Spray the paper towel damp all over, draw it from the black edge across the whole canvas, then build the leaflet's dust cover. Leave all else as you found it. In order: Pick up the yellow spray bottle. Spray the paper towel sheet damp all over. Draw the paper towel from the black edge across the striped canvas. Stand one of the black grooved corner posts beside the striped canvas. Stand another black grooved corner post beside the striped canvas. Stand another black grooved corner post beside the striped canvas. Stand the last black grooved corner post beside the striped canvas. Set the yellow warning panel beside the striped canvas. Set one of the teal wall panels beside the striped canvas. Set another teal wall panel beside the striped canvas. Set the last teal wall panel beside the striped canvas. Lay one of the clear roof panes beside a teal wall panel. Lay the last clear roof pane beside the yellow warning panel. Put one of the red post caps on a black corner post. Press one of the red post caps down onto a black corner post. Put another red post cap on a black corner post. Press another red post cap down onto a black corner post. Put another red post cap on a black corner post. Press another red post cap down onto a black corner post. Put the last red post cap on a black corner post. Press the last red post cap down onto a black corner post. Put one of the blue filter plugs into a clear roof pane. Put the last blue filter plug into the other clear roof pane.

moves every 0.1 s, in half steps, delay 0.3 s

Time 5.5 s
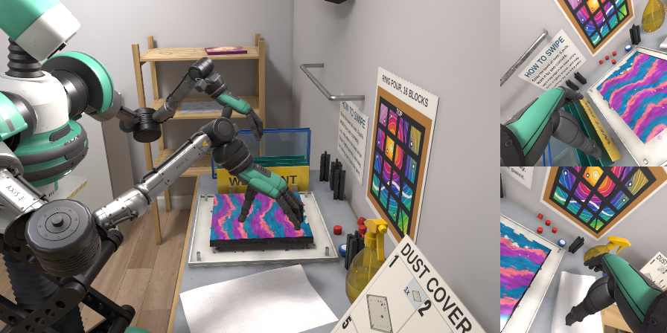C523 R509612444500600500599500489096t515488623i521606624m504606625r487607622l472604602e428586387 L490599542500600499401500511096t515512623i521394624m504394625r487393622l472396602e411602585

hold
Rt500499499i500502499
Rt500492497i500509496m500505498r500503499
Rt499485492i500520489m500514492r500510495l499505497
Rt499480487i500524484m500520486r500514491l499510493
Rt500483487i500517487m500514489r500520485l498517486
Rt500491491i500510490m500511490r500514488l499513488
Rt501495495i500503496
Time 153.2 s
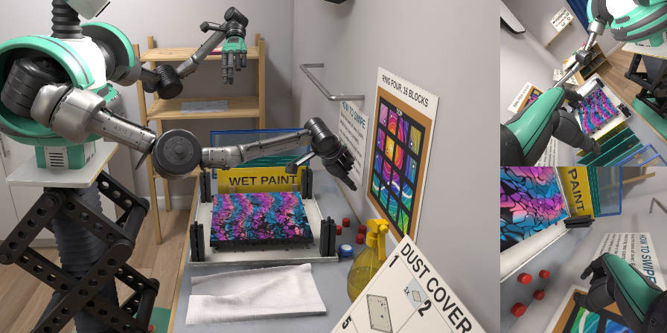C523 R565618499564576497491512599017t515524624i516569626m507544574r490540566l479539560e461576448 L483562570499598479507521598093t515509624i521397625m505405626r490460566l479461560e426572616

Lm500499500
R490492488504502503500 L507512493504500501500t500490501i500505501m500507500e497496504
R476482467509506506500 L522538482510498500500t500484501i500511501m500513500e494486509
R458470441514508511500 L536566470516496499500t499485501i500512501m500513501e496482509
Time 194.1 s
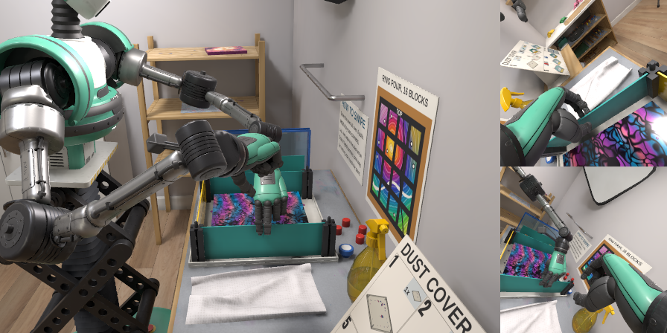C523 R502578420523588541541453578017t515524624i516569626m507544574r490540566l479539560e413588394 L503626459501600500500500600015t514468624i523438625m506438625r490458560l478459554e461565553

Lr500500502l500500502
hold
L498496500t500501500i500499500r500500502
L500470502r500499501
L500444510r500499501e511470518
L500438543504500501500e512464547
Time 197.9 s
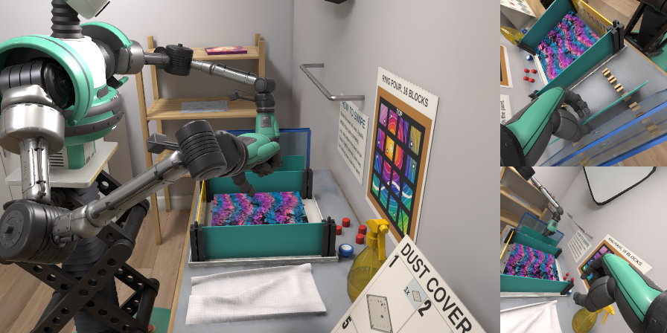C523 R502578420523588541541453578017t515524624i516569626m507544574r490540566l479539560e413588394 L507624571499593536499464593015t515469624i523438625m506438625r490460566l478461560e438553614

hold
L500500500
hold
Lt500497500i500502500m500502500
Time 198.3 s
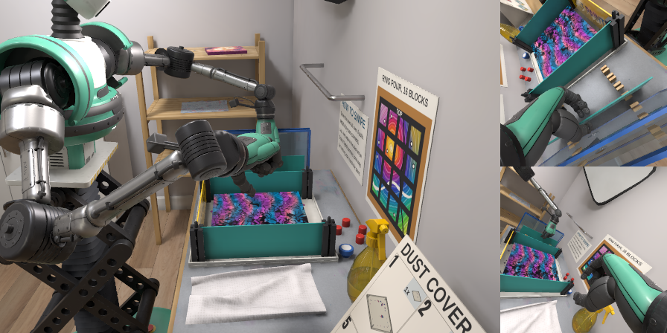C523 R502578420523588541541453578017t515524624i516569626m507544574r490540566l479539560e413588394 L507629571499593536499464593015t515469624i523438625m506438625r490460566l478461560e438555614

Lt500495500i500505500m500504500
Lt500495500
Lt500495500i500505500m500504500
Lt500495500i500505500m500504500
Lt500496500i500505500m500504501
Lt499500500i500501500m500504501
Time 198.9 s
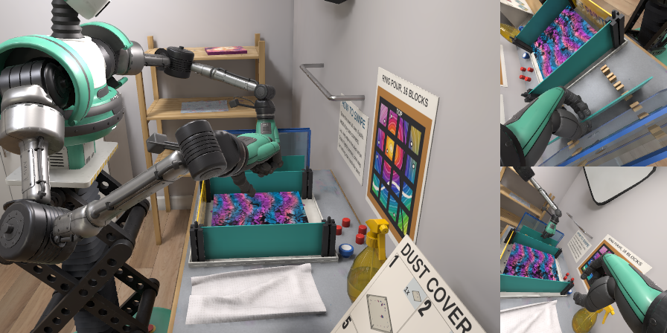C523 R502578420523588541541453578017t515524624i516569626m507544574r490540566l479539560e413588394 L507629571499593536499464593007t515464624i523443625m506442625r490460566l478461560e438555614

Lt500497499i500502499m500500499
Lt502478491i498510496m499508495r500500499l501500498
Lt505461478i496519491m498516489r500500497
Lt508453467i493525486m498523485l501500497
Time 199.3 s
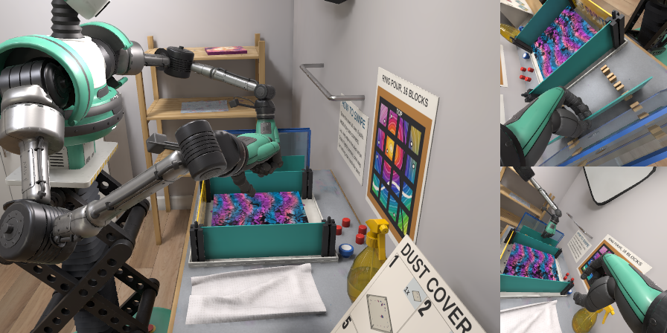C523 R502578420523588541541453578017t515524624i516569626m507544574r490540566l479539560e413588394 L507629571499593536499464593003t515463625i524445626m507446626r490460566l478461560e438555614

Lt508455469i495526486r500500497
Lr500500497l501500497
L500498502502500500500i495524486r500500497
Lr500500497l500500498
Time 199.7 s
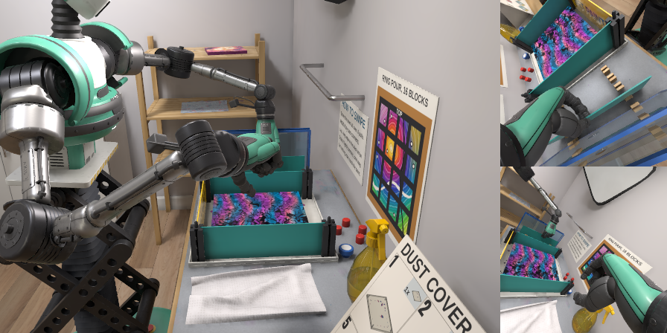C523 R502578420523588541541453578017t515524624i516569626m507544574r490540566l479539560e413588394 L507629571499594535499465594000t515459624i522447625m507446625r490460563l479461557e438555614

L500494502r500500497l500500498
L500474502
L500448502i495524487r499499498l500499498
L502432502
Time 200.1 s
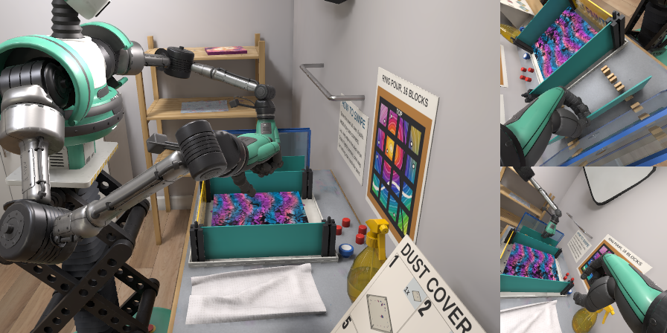C523 R502578420523588541541453578017t515524624i516569626m507544574r490540566l479539560e413588394 L507629571499594535499465594000t515459624i523447625m506446625r491460560l479461554e438555614

L500430500
L500432488t507457470i494525486r500499499l500499499
L501436474e511472496
L501440464e514476492
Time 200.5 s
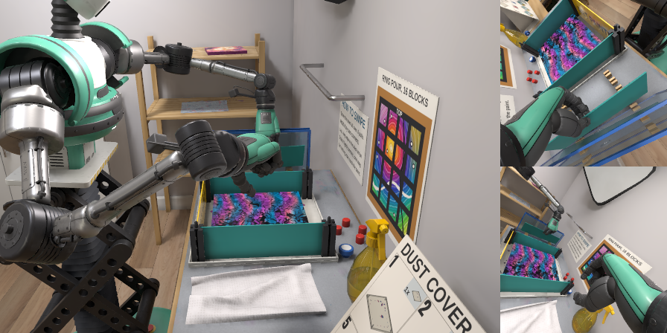C523 R502578420523588541541453578017t515524624i516569626m507544574r490540566l479539560e413588394 L507619571499594535499465594000t516457623i523446625m506446624r490459558l479460552e438552615

L501440460t506458471r500499499l500499499e516480489
L502442458
L506444456498496500500
L516462448495480495500
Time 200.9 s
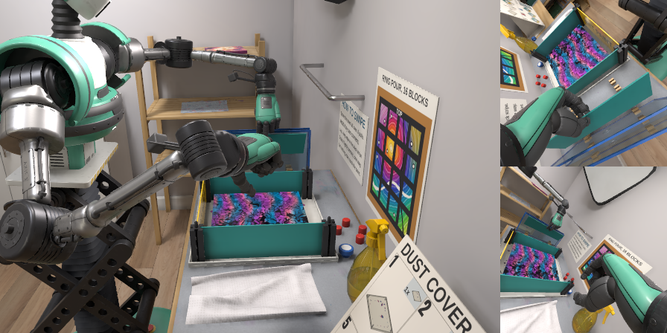C523 R502578420523588541541453578017t515524624i516569626m507544574r490540566l479539560e413589394 L507606566499593536499464593000t516457623i524446625m506446625r490459557l478459552e439547615

L527480442494466491500
L534494439492460490500
L535496441492458490500
L535498443492456488500
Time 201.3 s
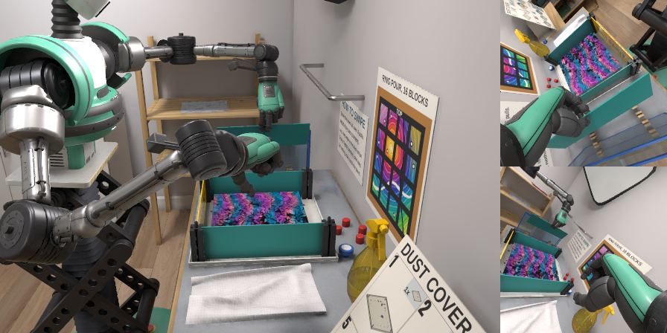C523 R502578420523588541541453578017t515524624i516569626m507544574r490540566l479539560e413588394 L510596556498594534489466593000t516457623i524447625m506446625r490458556l478458551e443544612

L533498441492458488500e518494479
L533498441492458488500e521492475
L533496443492458488500
L533496443492458488500
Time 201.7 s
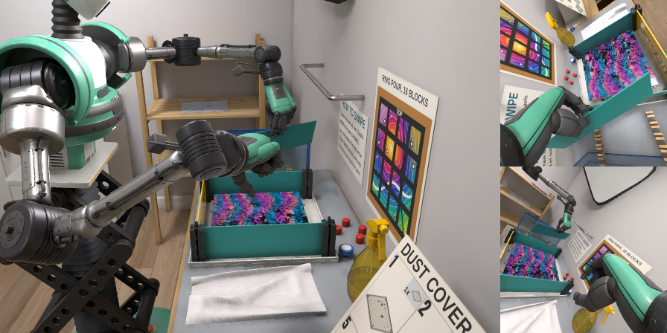C523 R502578420523588541541453578017t515524624i516569626m507544574r490540566l479539560e413588394 L517596541495596527455474586000t516457623i524447625m506446625r490458556l478458551e448544606

L533496441490458488500
L533496441490456488500
L531498443492456488500t506458472m498523484r500499500
L531496443492458488500
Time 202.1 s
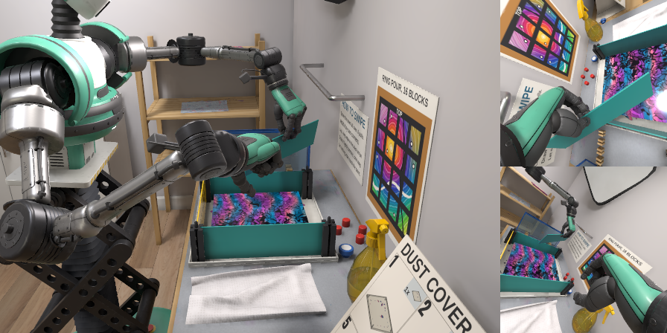C523 R502578420523588541541453578017t515524624i516569626m507544574r490540566l479539560e413588394 L523595530495598521433482572000t516457623i524447625m506446625r490458556l478458551e452544601

L531498441492458488500
L533498441492458488500e527494444
L533498443492458488500
L531496443492456488500
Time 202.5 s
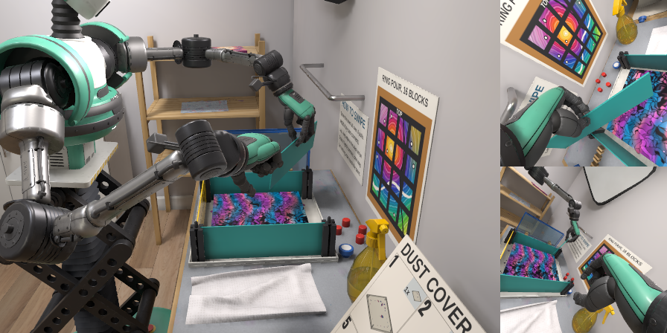C523 R502578420523588541541453578017t515524624i516569626m507544574r490540566l479539560e413588394 L530595518497599513413492548000t516457623i524447625m506446625r490457556l478458551e457544593

L531498443492458488500
L528506446492462488500
L523516453494466491500
L513528472497478493500
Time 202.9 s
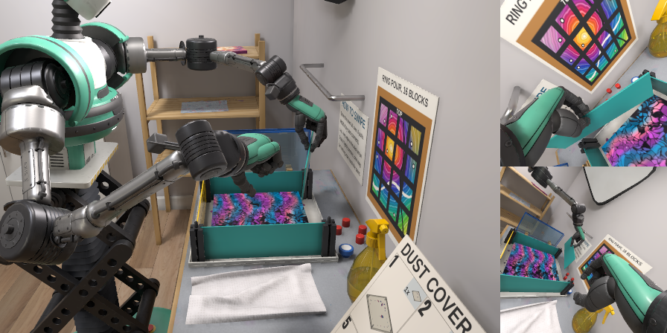C523 R502578420523588541541453578017t515524624i516569626m507544574r490540566l479539560e413589394 L538595503502600506401501515000t516457623i524447625m506446625r490457556l478458551e464544576

L506532491
L502522502
L500512502t505459473i493526486
L498506500
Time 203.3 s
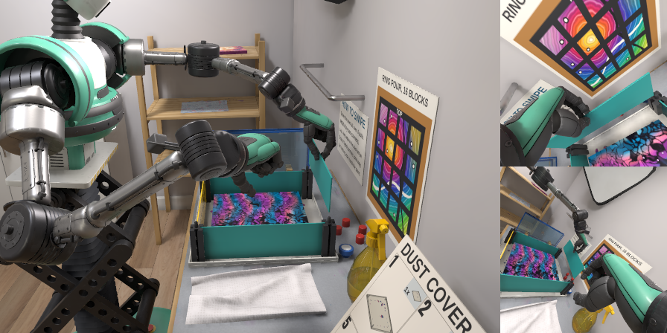C523 R502578420523588541541453578017t515524624i516569626m507544574r490540566l479539560e413589394 L542599497506600504400506498000t516457623i524447625m506446625r490457556l478458551e465546566

hold
hold
hold
L500498502
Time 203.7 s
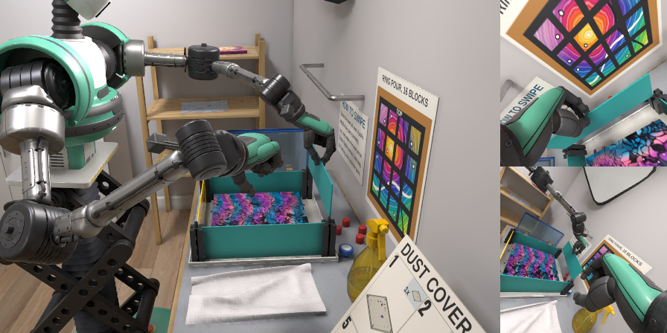C523 R502578420523588541541453578017t515524624i516569626m507544574r490540566l479539560e413589394 L542602497506600504400506498000t516458623i524447626m506446625r490457556l478458551e465548566

hold
hold
L498500502
L495500503
hold
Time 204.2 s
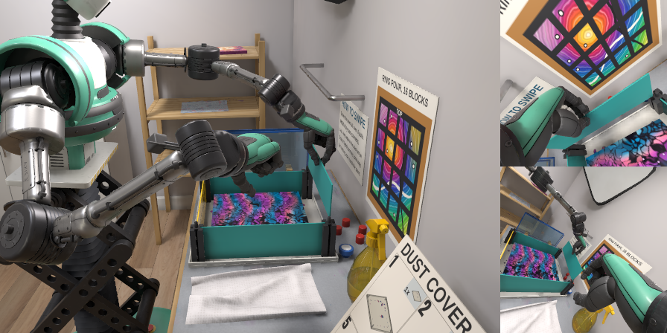C523 R502578420523588541541453578017t515524624i516569626m507544574r490540566l479539560e413589394 L542602497506600504400506499000t515458623i524447626m506446625r490457556l478458551e465548566

L497498504502502502500
hold
L500498502500500500500
hold
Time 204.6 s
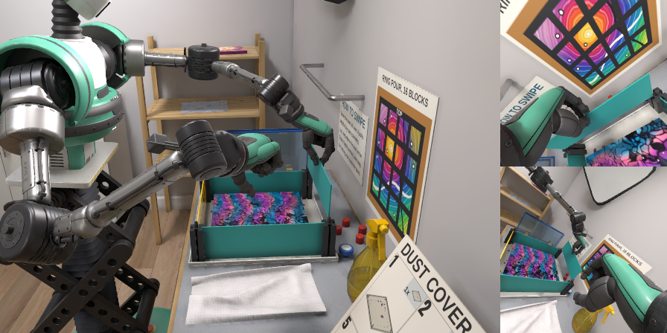C523 R502578420523588541541453578017t515524624i516569626m507544574r490540566l479539560e413589394 L541602497506600504400506499000t515458623i524447626m506446625r490457556l478458551e465548567

Lt505459474i493526485
hold
hold
L500500500
L498504498
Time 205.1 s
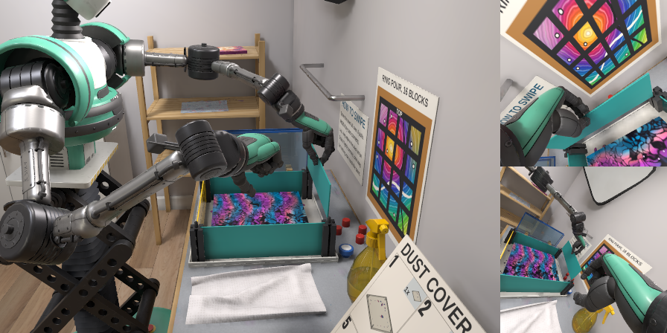C523 R502578420523588541541453578017t515524624i516569626m507544574r490540566l479539560e413589394 L541602498506600504400506499000t515458623i524447625m506446625r490457556l478458551e465548567

L498508498e501496496
L498510498
L500508498
L498510498
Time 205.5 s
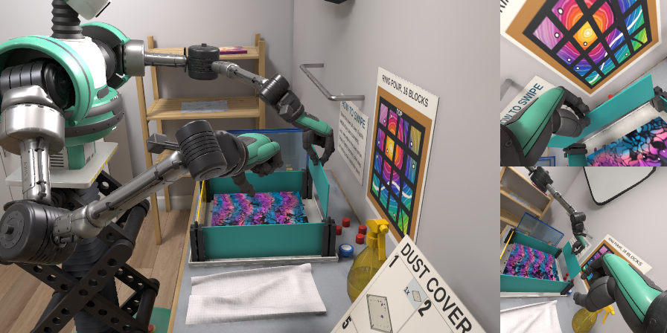C523 R502578420523588541541453578017t515524624i516569626m507544574r490540566l479539560e413589394 L541602497506600504400506499000t515458623i524447625m506446625r490457556l478458551e465548567

L500508498
L501506496498500500500
L498506498496500499500
L498508502496500499500
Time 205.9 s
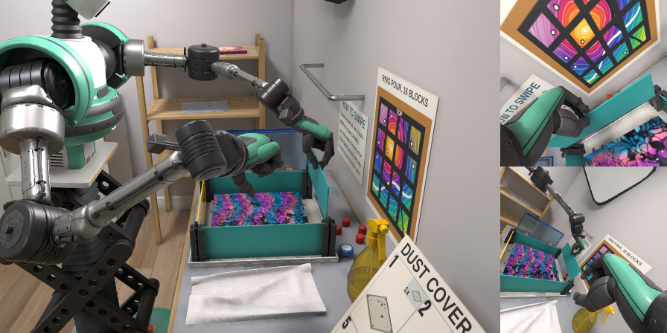C523 R502578420523588541541453578017t515524624i516569626m507544574r490540566l479539560e413588394 L541605497505600504400506499000t515458623i524447625m506446625r490457556l478458551e465548566

L499510506496500501500
L499510506496500501500
L499508504
L500508502
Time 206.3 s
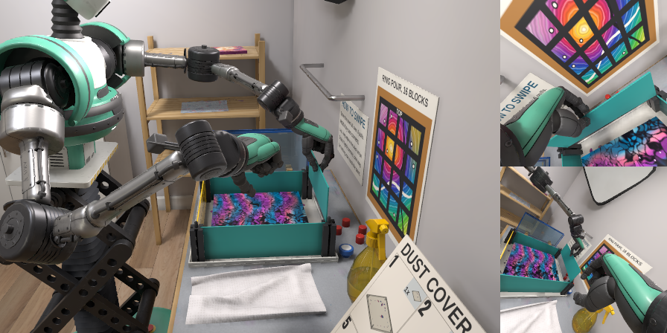C523 R502578420523588541541453578017t515524624i516569626m507544574r490540566l479539560e413588394 L541606497506600502400506499000t515458623i524447625m506446625r490457556l478458551e465549567

L500506502
L500504502t505459474i493526485m498524483
hold
hold
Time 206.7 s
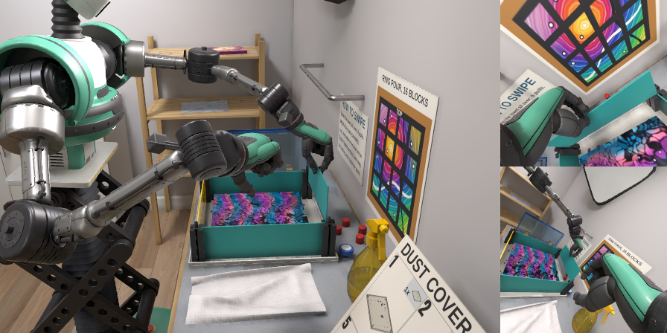C523 R502578420523588541541453578017t515524624i516569626m507544574r490540566l479539560e413588394 L541608497505600500400505499000t515458623i524447625m506446625r490457556l478458551e464551568

hold
hold
L500490502
L500480500
L500474500502500500500
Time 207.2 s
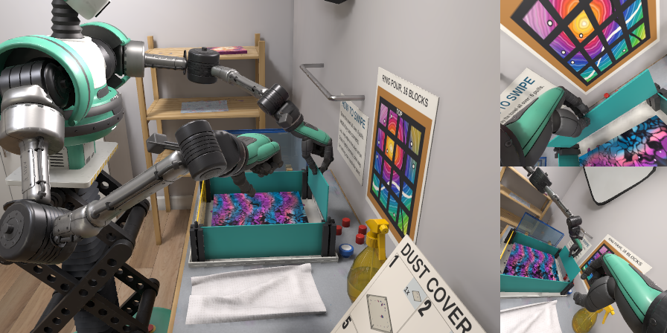C523 R502578420523588541541453578017t515524624i516569626m507544574r490540566l479539560e413588394 L541609498505600500400505499000t515458623i523447625m506446625r490457556l478458551e464551568

L500474500504500501500
L500480498506502501500
L499486496509504504500
L499490496508504503500
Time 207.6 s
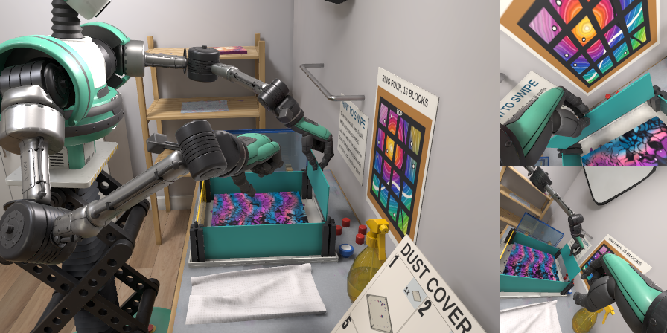C523 R502578420523588541541453578017t515524624i516569626m507544574r490540566l479539560e413588394 L541604498505600501400505499000t515458623i523447625m506447625r490457556l478458551e465549568

L500492498506504503500
hold
L500498500
Lt505460475i494527484m498524482
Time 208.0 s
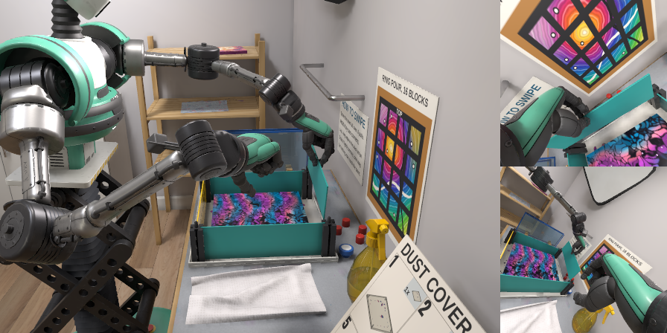C523 R502578420523588541541453578017t515524624i516569626m507544574r490540566l479539560e413588394 L541602497503600506400503502000t515458623i523447625m506447625r490457556l478458551e465547566

hold
hold
hold
L498498500499496496500
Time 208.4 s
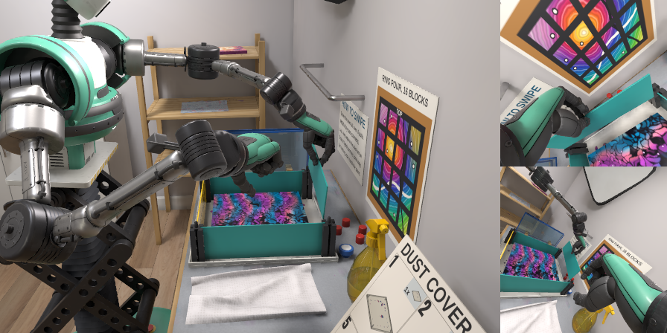C523 R502578420523588541541453578017t515524624i516569626m507544574r490540566l479539560e413588394 L541602497503600507400503502000t515458623i523447625m506447624r490457556l478458551e465547566

L498496500497492493500
L498496502497494493500
L500498502499496496500
L500498500
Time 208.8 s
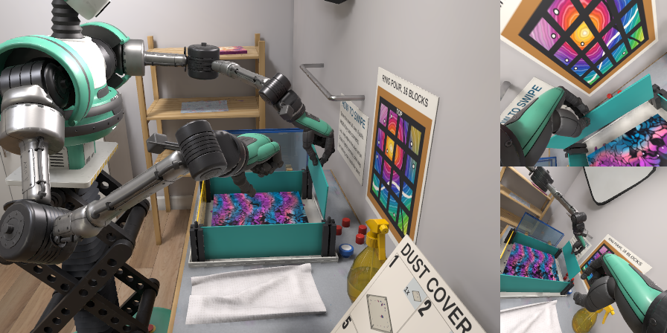C523 R502578420523588541541453578017t515524624i516569626m507544574r490540566l479539560e413588394 L541602497505600506400505499000t515458623i523447625m506447624r490457556l478458551e465547566

hold
hold
L500500500
L500504502498498498500
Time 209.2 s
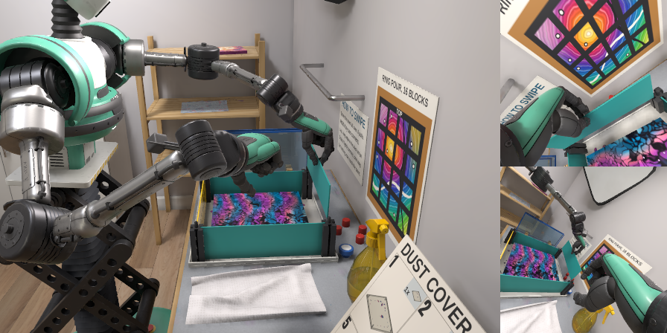C523 R502578420523588541541453578017t515524624i516569626m507544574r490540566l479539560e413588394 L541602497507600505400507498000t515458623i523447625m506447624r490457556l478458551e465548566

L500508502
L500510500
L502508500
L500508498
L498508498
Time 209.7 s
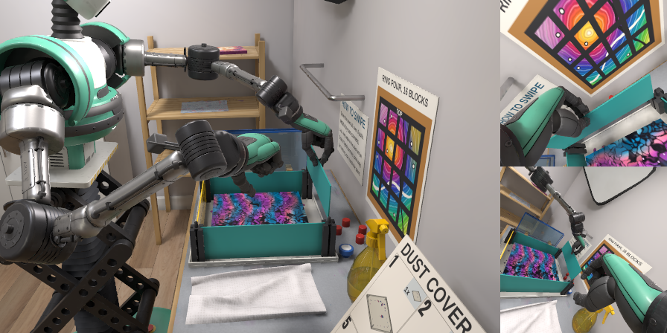C523 R502578420523588541541453578017t515524624i516569626m507544574r490540566l479539560e413588394 L541603497508600504400508497000t515458623i523447625m506447624r490457556l478458551e465548567

L499506496498500500500
L500506498496500499500e500498502
L500508502494500499500
L499508504
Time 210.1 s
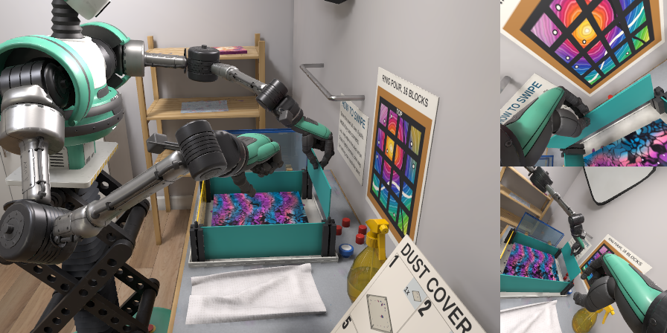C523 R502578420523588541541453578017t515524624i516569626m507544574r490540566l479539560e413588394 L541605497508600504400508497000t515458623i523447625m506447624r490457556l478458551e465549566

L499508506496500501500
L499508504
L499508504498500500500
L500504502
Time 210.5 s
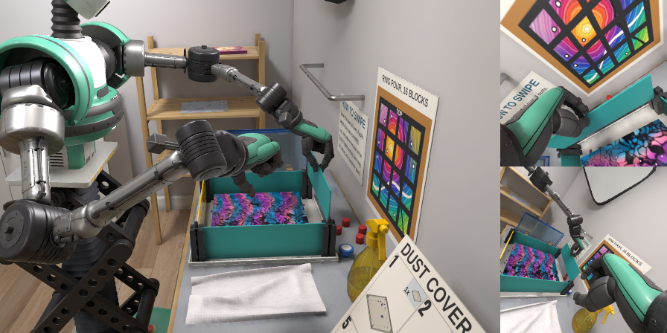C523 R502578420523588541541453578017t515524624i516569626m507544574r490540566l479539560e413588394 L541607497508600502400508496000t515458623i523447625m506447624r490457556l478458551e465550567

L500502502t504461476
hold
hold
hold
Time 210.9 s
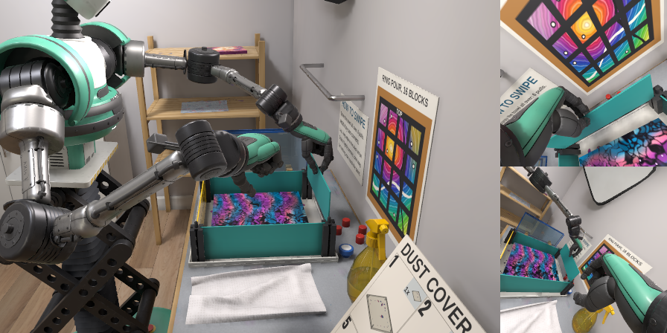C523 R502578420523588541541453578017t515524624i516569626m507544574r490540566l479539560e413588394 L541608498508600500400508496000t515458623i523447625m506447624r490457556l478458551e464551568

hold
L500518500
L500536500
L498546500
L498542500
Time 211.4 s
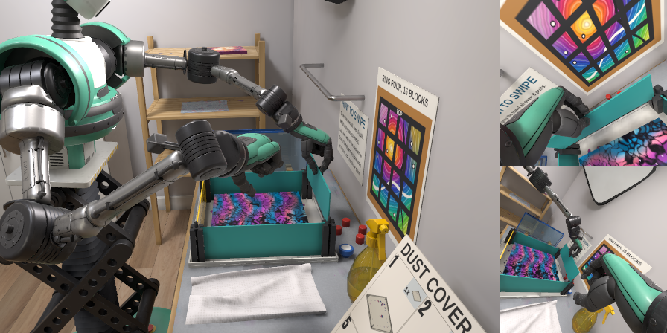C523 R502578420523588541541453578017t515524624i516569626m507544574r490540566l479539560e413588394 L541609498508600500400508496000t515458623i523447625m506447624r490457556l478458551e464551568

L498540502
L500536502
L500532500e499510492
L500530500e499508492
